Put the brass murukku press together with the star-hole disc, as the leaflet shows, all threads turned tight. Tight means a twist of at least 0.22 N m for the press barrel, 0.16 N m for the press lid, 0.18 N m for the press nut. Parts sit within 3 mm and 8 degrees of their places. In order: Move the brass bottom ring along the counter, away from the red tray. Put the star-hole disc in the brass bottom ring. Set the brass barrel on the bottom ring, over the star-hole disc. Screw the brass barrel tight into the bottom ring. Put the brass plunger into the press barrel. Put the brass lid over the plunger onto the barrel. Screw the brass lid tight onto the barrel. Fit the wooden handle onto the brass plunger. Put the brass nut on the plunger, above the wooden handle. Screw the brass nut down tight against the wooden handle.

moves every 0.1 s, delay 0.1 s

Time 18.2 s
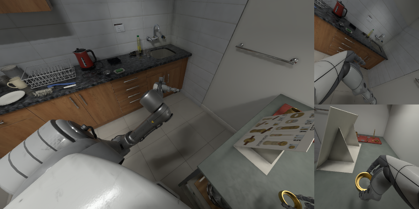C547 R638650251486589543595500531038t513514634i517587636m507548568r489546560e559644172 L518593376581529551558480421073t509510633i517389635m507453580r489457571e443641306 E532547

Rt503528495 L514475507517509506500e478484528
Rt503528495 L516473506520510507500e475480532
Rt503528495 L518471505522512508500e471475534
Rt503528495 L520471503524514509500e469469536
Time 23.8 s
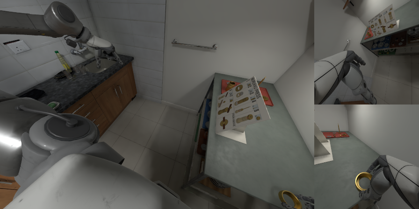C547 R638650251486589543595500531038t513514634i517587636m507548568r489546560e560644172 L434568387492598517409500459073t509510633i517389635m507453580r489457571e372507298 E532547

Rt504528495 B523561417
Rt504528495 B524562415
Rt504528495 B524563414
Rt504528495 B525564413
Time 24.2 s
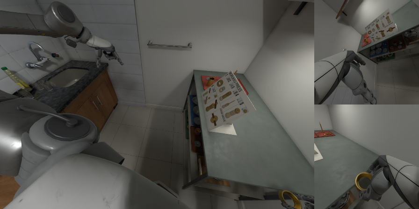C547 R638649251486589543595500531038t513514634i517587636m507548568r489546560e556644173 L434568387492598517409500459073t509510633i517389635m507453580r489457571e372507305 E532547

Rt504528495 B525565412
Rt504528495 B525566411
Rt504528495 B525566411
Rt504528495 B525566411
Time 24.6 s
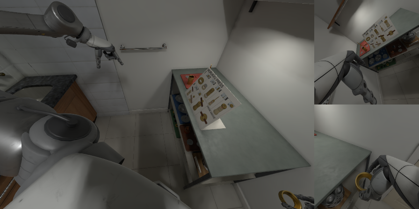C547 R638650251486589543595500531038t513514634i517587636m507548568r489546560e560644172 L434568387492598517409500459073t509510633i517389635m507453580r489457571e372507298 E532547

B525565411
B525565412
B525564413
B524564414
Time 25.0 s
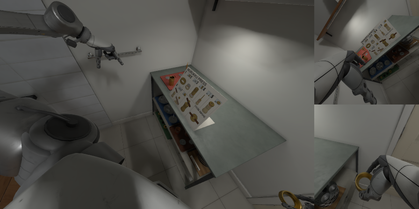C547 R639650251486589543595500531038t513514634i517587636m507548568r489546560e560644172 L434568387492598517409500459073t509510633i517389635m507453580r489457571e372507298 E532547

B524563414
B523562416
B523560418
B522559420
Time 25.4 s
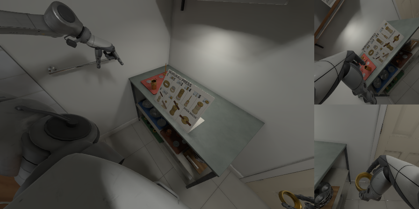C547 R639650251486589543595500531038t513514634i517587636m507548568r489546560e560644172 L434568387492598517409500459073t509510633i517389635m507453580r489457571e372507298 E532547

B522557422
B521556425
B520554428
B518551431
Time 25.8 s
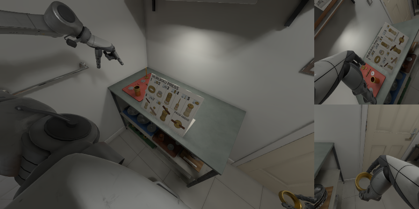C547 R639650251486589543595500531038t513514634i517587636m507548568r489546560e560644172 L434568387492598517409500459073t509510633i517389635m507453580r489457571e372507298 E532547

B517549434
B517546437
B516544441
B514541445
